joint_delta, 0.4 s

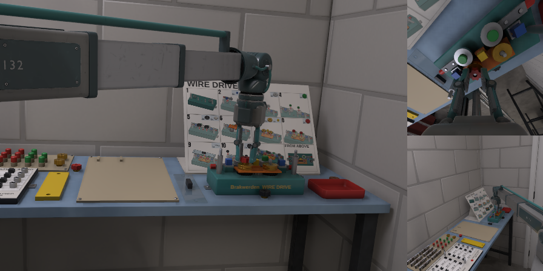R joints 50 91 183 183 0 -91 166, 586 -629 88, 0 0 -100, -57 -82 0, 23. Torso joints 679. Base. Camera -416 -306 331, 96 -20 -19, -19 -98 6

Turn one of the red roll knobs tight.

R500500500500500500418515
